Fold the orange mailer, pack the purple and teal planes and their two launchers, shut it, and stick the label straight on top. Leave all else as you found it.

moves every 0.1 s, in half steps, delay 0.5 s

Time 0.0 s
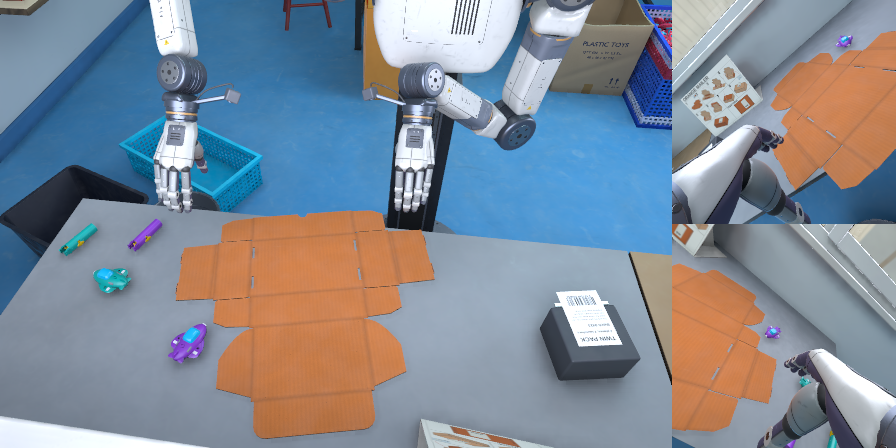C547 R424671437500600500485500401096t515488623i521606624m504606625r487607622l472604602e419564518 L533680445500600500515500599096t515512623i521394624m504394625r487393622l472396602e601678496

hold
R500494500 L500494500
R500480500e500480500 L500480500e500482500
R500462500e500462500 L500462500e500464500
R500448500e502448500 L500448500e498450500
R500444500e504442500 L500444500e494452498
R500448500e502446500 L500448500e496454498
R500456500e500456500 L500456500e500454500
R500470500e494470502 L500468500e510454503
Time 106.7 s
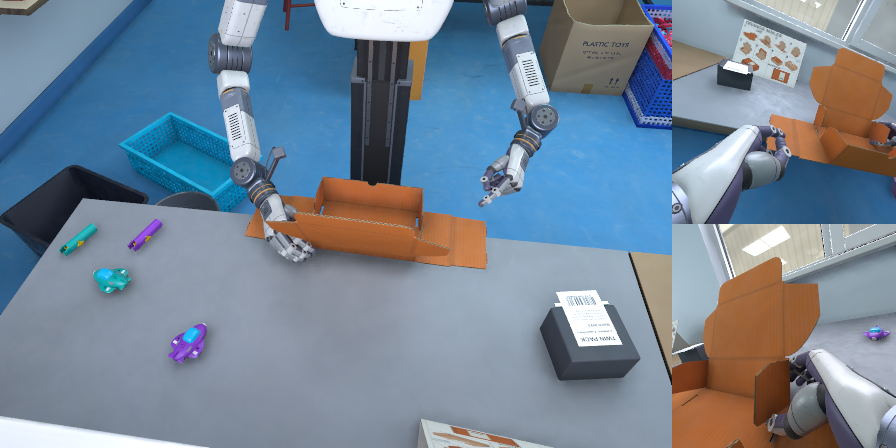C547 R483706430580553471485470406056t517515625i521587626m504585625r487586622l473588609e432652537 L581701465418557491490501599000t533422595i529390622m505460564r490462558l478462555e603632560

R500498506478502506500t494497500
R500500504484502505500i501499500
hold
Rt493496500
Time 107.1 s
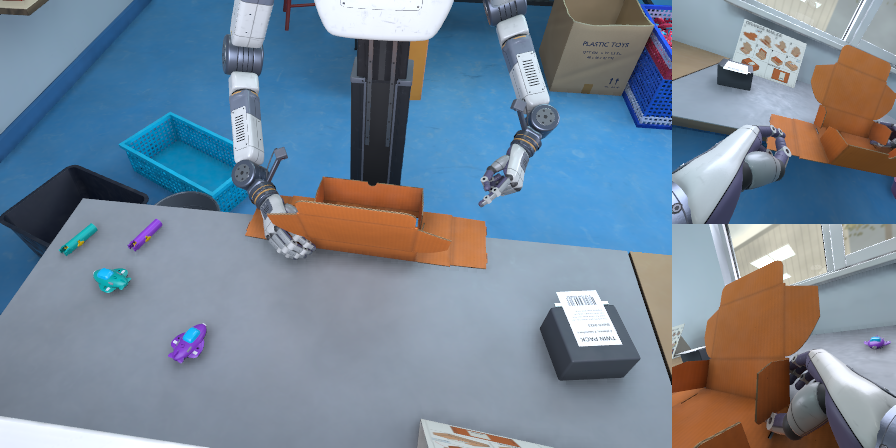C547 R483706431579551464486459410051t520516624i520584625m504579625r488578622l472579609e440655539 L581701465418557491490501599000t533422595i529390622m505460564r490462558l478462555e603632560

hold
hold
R500502496 L495488482495522484500
R499504490498498500500 L487476465488544471500
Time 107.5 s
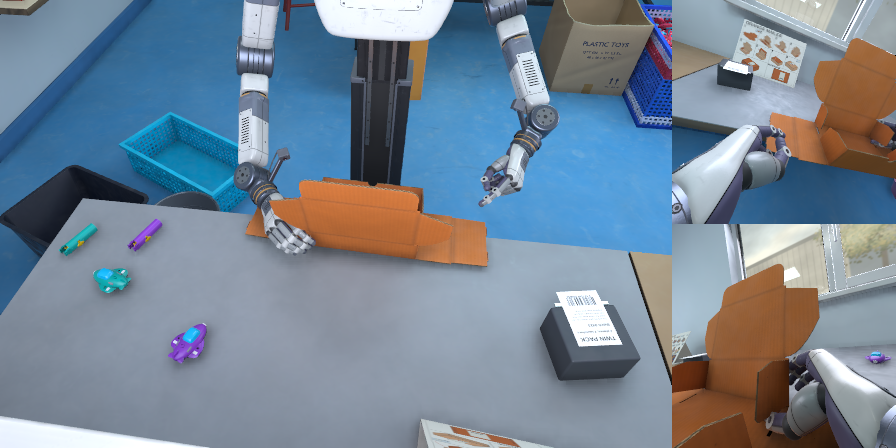C547 R483704431577547457486447416050t521517624i520585625m504579625r488576622l472579609e447656541 L581701465418557491490501599000t533422595i529390622m505460564r490462558l478462555e603632560

R497506482498496502500t493496501 L482468451483558461500
R494506476498496502500 L482470453483558461500
R490504475498496502500 L480470453483558459500e581506430
R490504475498496502500 L481470457483558461500
R490504477498496502500 L479470456481558461500
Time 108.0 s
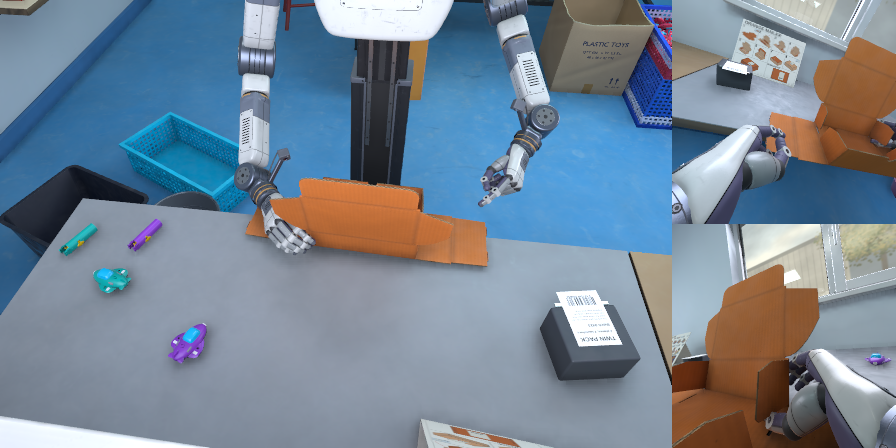C547 R483705431577547457486446417050t522517624i520585625m504579625r488576622l472579609e447656541 L581701465419557492490501600000t533422595i529390622m505460564r490462558l478462555e604632559

R490504477498496502500 L475470456481558461500
R492504481 L467472456479558461500
R495504486498498502500 L455474457477558464500
R498504494 L435478457471556468500
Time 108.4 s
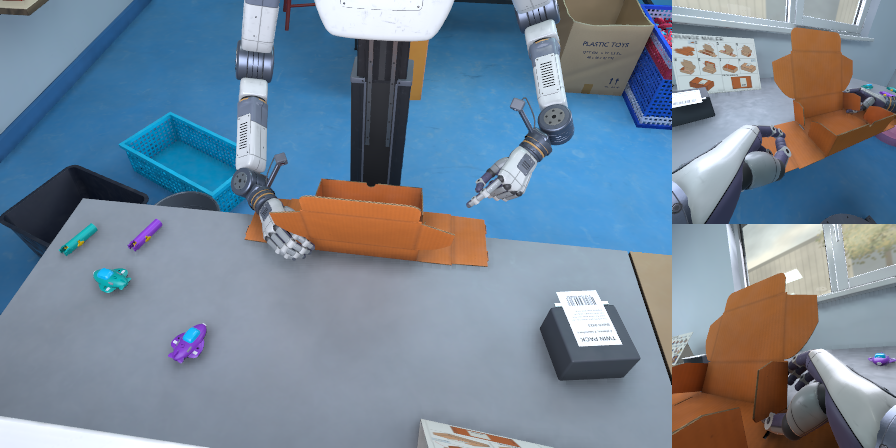C547 R482705428579546459488446417052t523515624i520585625m504579625r488576622l472579609e446657536 L578696456440578514534509594000t533422595i529390622m505460564r490462558l478462555e622632547

L416484456468556472500e486544399
R498504498e494498496 L399488460464554479500e463554407
L389492460465552483500e447558410
L385504463465550487500e438556419
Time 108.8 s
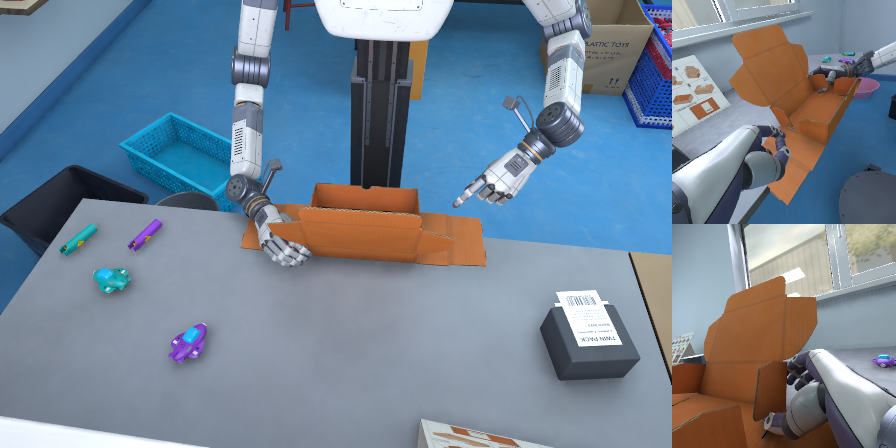C547 R481705424579546461490446416052t523515624i520585625m504579625r488576622l472579609e444658531 L574691448469593521568506573000t533422595i529390622m505460564r490462558l478462555e634634530

L387520465465548491500
L394542472469544494500
L400556478474540498500
L419556484478532500500
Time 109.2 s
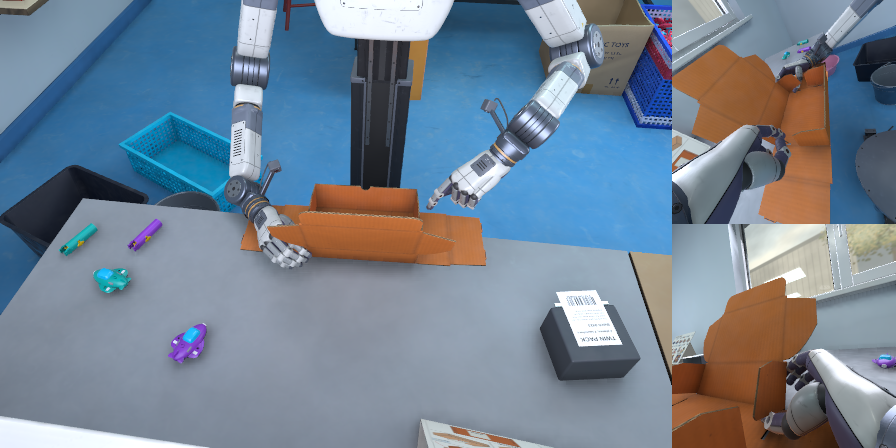C547 R481706423580546461491446416052t523515624i520585625m504579625r488576622l472579609e443658530 L560688440494600507591502541000t533422595i529390622m505460564r490462558l478462555e633641510

L439544487484524501500
L467526492490512501500
L488510497
hold
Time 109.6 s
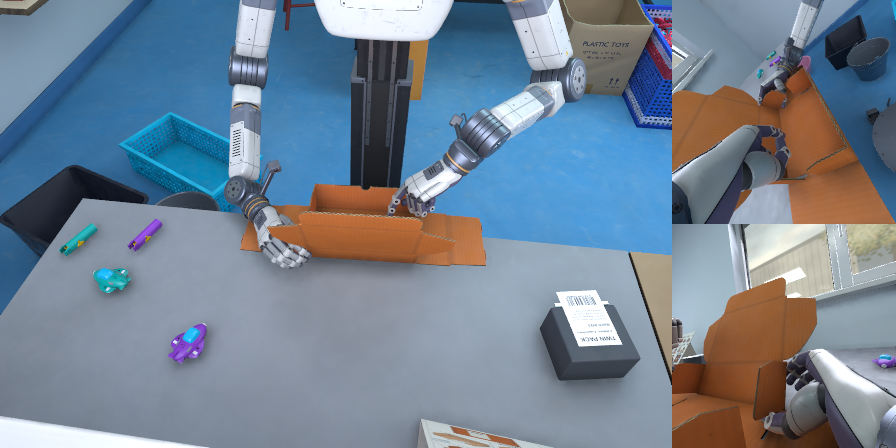C547 R481706423580546461491446416052t523515624i520585625m504579625r488576622l472579609e443658530 L539691432501599485600501510000t533422595i529390622m505460564r490462558l478462555e621651495

hold
hold
Rt492496500i501500500m500501500r500501500l500501500 L502516504
R498502498t492495500m500504500r500505500l500505500 L505532508500496500500
